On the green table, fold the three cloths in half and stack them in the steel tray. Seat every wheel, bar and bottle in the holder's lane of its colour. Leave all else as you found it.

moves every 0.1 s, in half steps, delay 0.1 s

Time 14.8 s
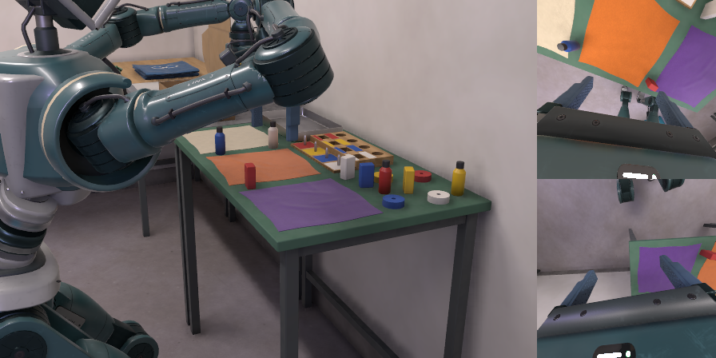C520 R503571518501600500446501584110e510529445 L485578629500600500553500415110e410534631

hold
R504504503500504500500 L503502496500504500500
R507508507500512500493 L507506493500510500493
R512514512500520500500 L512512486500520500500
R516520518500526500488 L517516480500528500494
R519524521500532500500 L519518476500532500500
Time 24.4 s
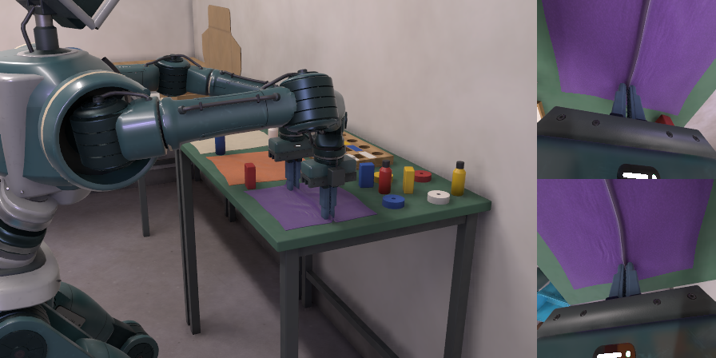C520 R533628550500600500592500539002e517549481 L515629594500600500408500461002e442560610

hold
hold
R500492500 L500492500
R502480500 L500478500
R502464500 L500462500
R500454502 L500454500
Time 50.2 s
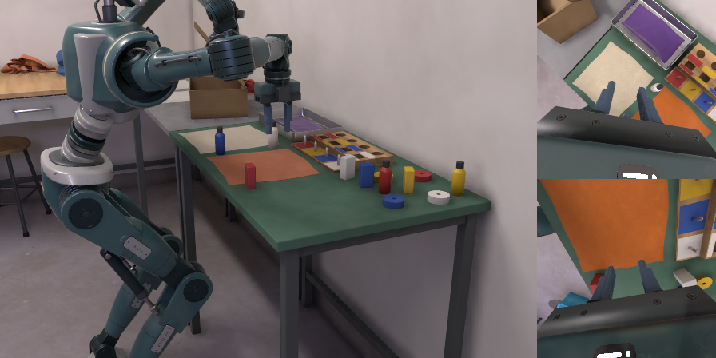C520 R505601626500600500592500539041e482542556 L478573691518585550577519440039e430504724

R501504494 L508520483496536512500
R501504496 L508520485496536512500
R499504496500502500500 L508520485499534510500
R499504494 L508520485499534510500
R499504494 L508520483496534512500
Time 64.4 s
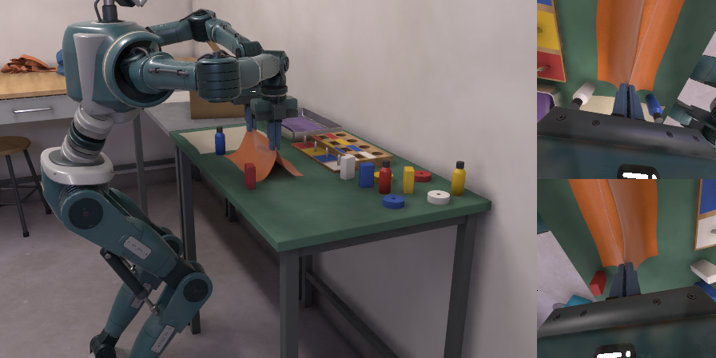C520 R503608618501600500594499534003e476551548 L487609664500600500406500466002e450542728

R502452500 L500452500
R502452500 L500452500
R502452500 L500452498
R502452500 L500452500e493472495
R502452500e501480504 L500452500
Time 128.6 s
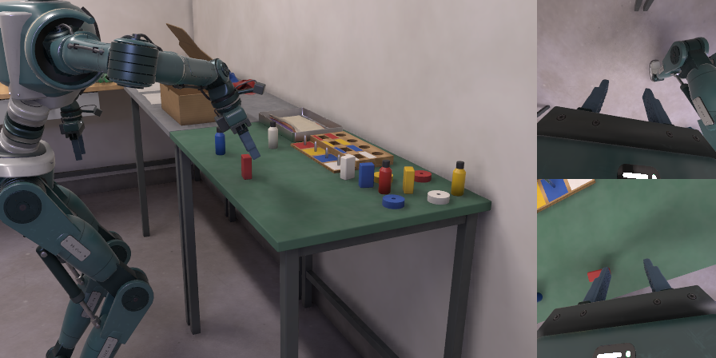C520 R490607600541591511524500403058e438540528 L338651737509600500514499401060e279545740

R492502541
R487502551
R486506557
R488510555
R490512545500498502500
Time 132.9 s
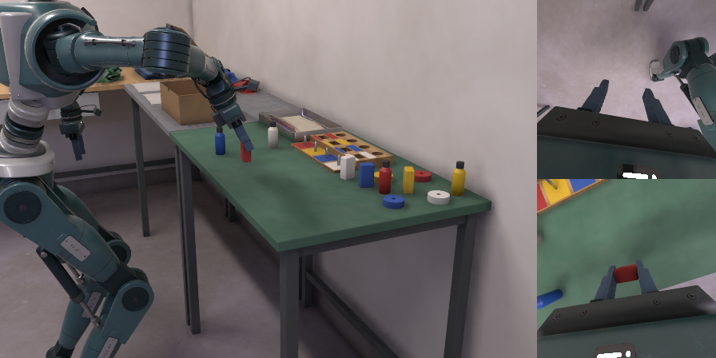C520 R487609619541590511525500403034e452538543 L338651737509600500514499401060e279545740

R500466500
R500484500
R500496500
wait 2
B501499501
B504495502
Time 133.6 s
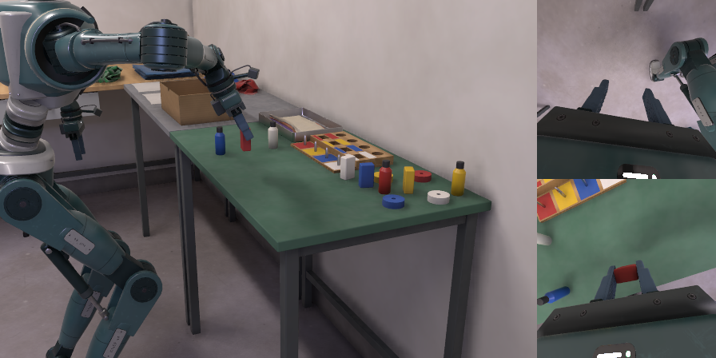C520 R487601619541590511525500403034e451535542 L338651737509600500514499401060e279545740

B508489504
B513483506
B517477508
B519473510
B521470512
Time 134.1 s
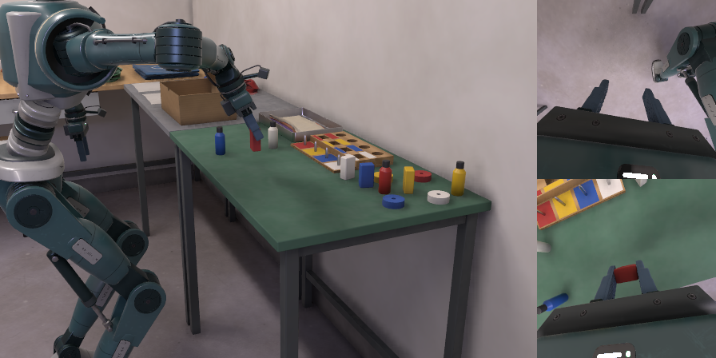C520 R493601618541590511527500404034e460535540 L343651734509600501516499401060e285545735

B524467513
B526465513
B526465513
B525465513
B524466513
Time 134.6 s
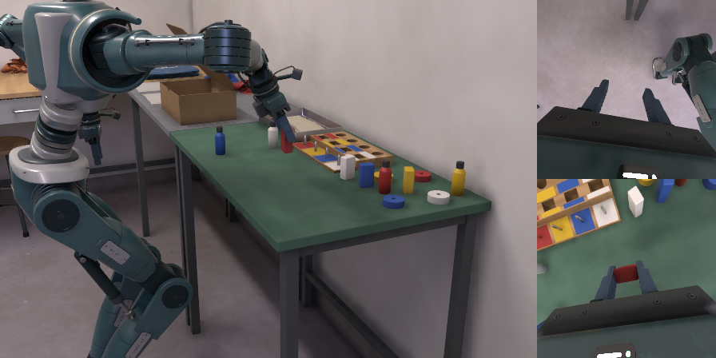C520 R515601614540591513531500405034e484535535 L359651722509600501521499402060e300545722

B522469512
B520473510
B517476509
B514481507
B510487505
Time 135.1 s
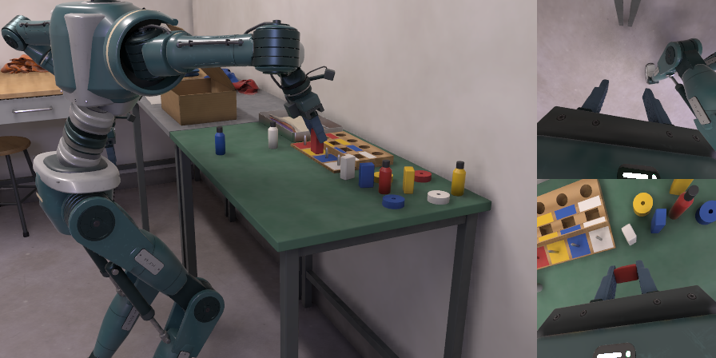C520 R532601612540591515535500406034e506535531 L372651714509600501525499403060e314545710

B505492503
hold
hold
hold
hold
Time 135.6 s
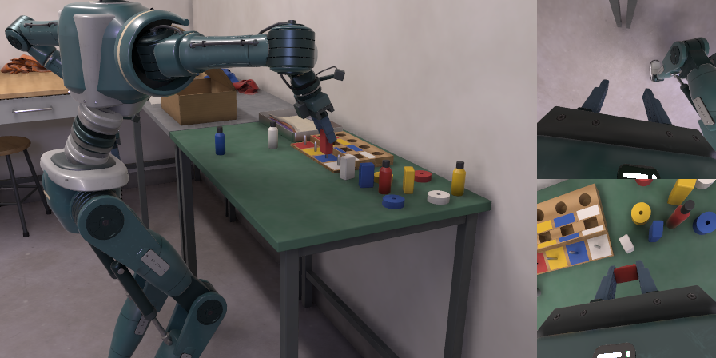C520 R538601611540590515536500407034e511535530 L376651711509600502526499403060e317545707

hold
R500500516
R501500535
R502500555
R505498567500498500500
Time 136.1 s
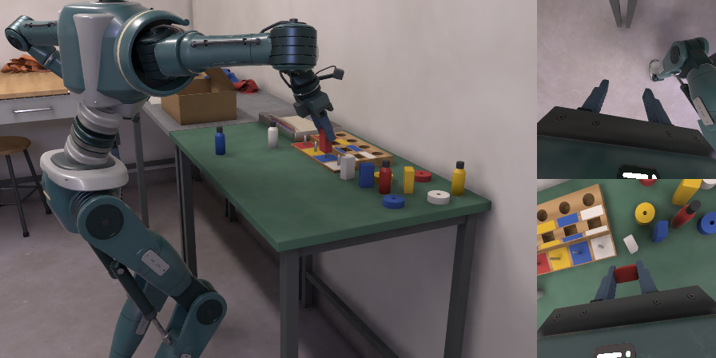C520 R538601614540590515536500407034e513534534 L376651711509600502526499403060e317545707

R504498573
R504500573
R504500573e518488571
R504498573
R504496575502498500500
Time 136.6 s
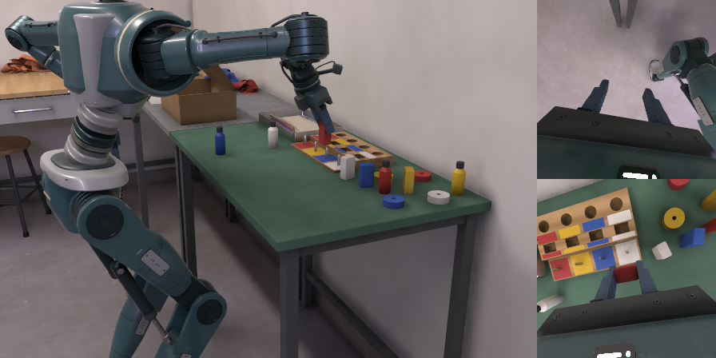C520 R539601633539591515537499407034e520532553 L376651711509600502526499403060e317545707

R504498575
R504500575
R504500575
R504498573
R504498573500498500500
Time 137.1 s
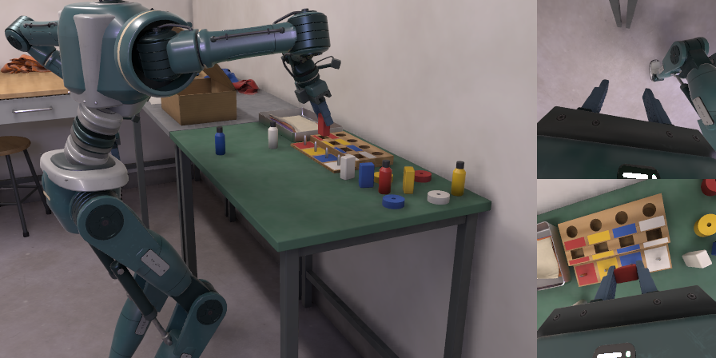C520 R540601654539591516538500407034e522533573 L376651711509600502526499403060e317545707

R504502573
R504506571
R504510571e482506568
R502518571
R502524569502498498500
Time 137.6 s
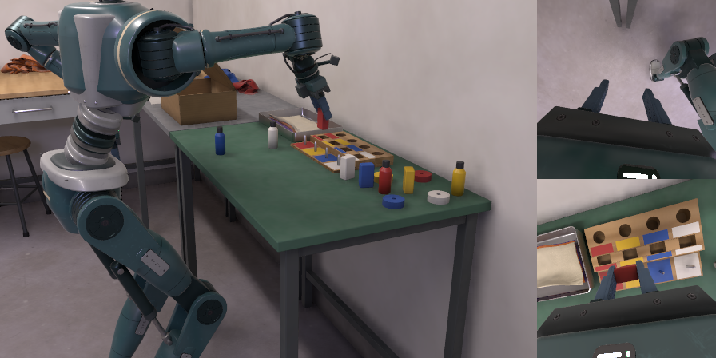C520 R542602673539591516539500408034e518535593 L376651711509600502526499403060e317545707

R503528563
R503522551
R501518538
R501508520
hold
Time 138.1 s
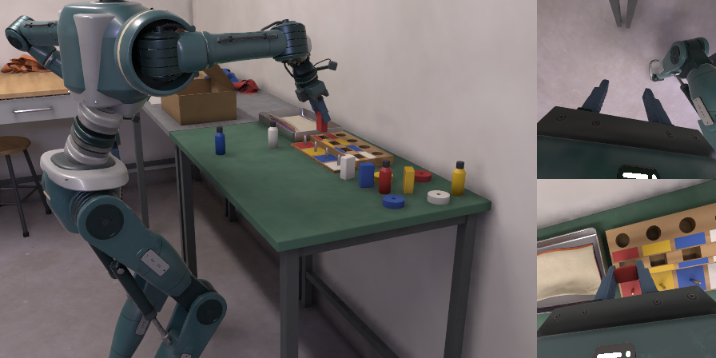C520 R543608689539591517539500408034e512541608 L376651711509600502526499403060e317545707

hold
hold
R500500500
hold
R498500500
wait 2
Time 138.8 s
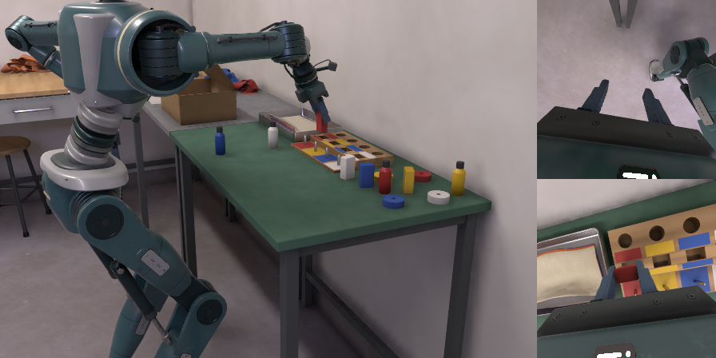C520 R542609690539590517539500408034e512542609 L376651711509600502526499403060e317545707

R500500498
hold
hold
R504502501
R508506499
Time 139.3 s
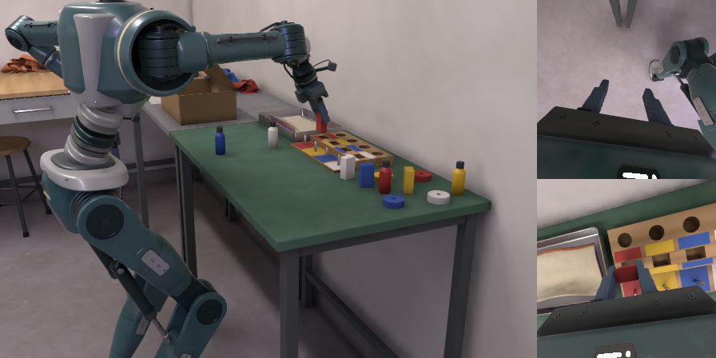C520 R542609689539590517539500408034e512542609 L376651711509600502526499403060e317545707

R508510499
R506512499
hold
hold
hold
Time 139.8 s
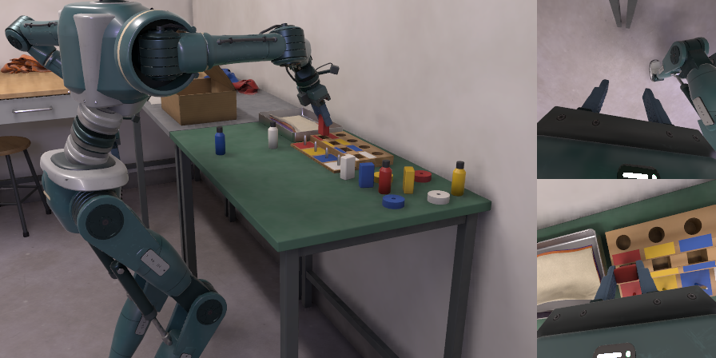C520 R544611689539590517539500408034e512543609 L376651711509600502526499403060e317545707

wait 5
R502504500
R502506500500502500500
R500508500
R498508500
R500508500
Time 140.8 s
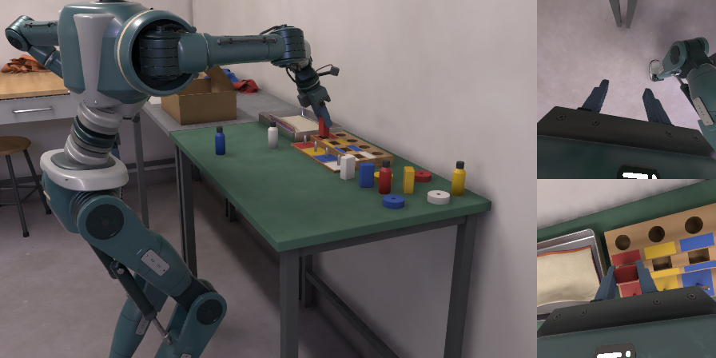C520 R544613689539590516539500408034e511544609 L376651711509600502526499403060e317545707

R500508500
hold
hold
hold
R500504500
R500510500
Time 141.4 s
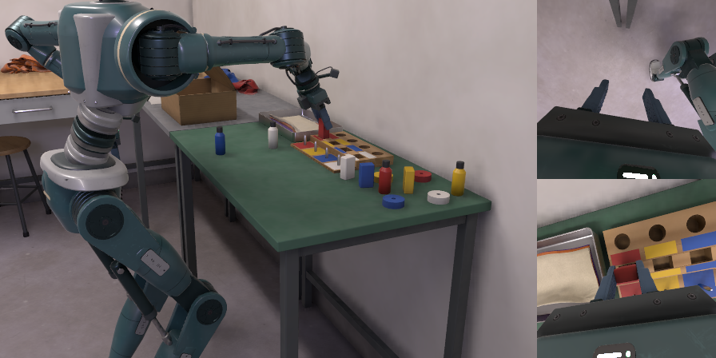C520 R544614689539590516539500408034e511545609 L376651711509600502526499403060e317545707

R500514500
R500514500
R500512500
R500510500
hold
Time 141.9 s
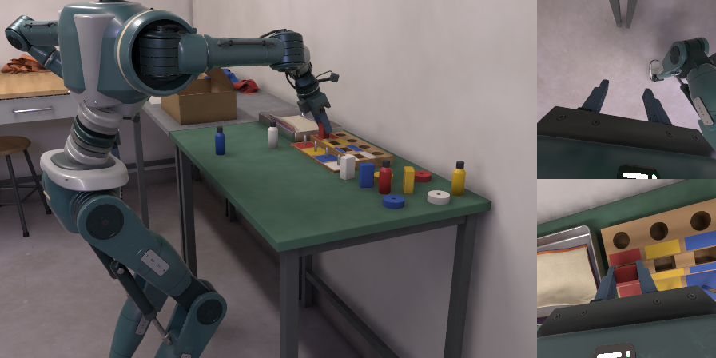C520 R544617689539590517539500408034e511547610 L376651711509600502526499403060e317545707

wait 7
R500502500
R498506500
R498508500
R498510500
hold
hold
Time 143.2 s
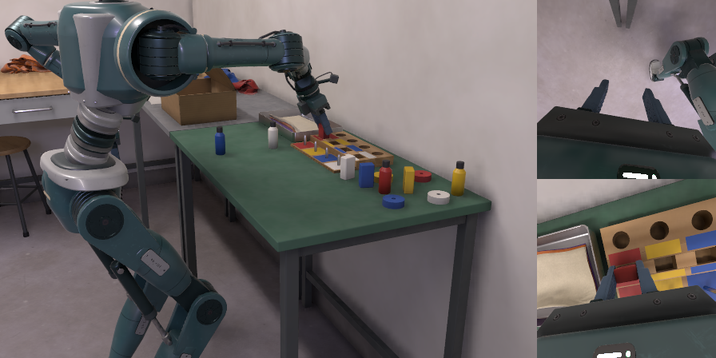C520 R544618689540590516539500408034e511547610 L376651711509600502526499403060e317545707

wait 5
R500506500500500502516
R500500500
hold
hold
hold
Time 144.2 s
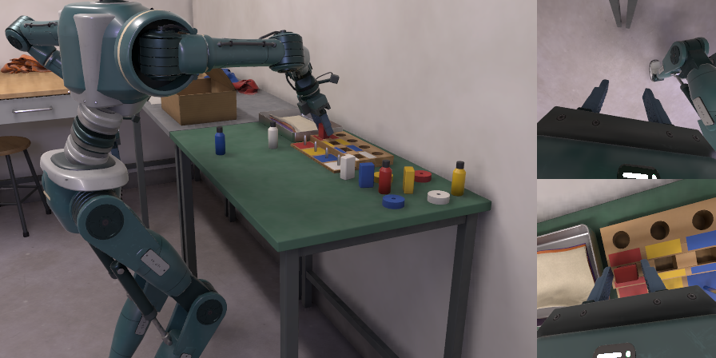C520 R544618689539591516539500408050e511547610 L376651711509600502526499403060e317545707

hold
R496482499
R492462497
R485440492
R476434485500498500500
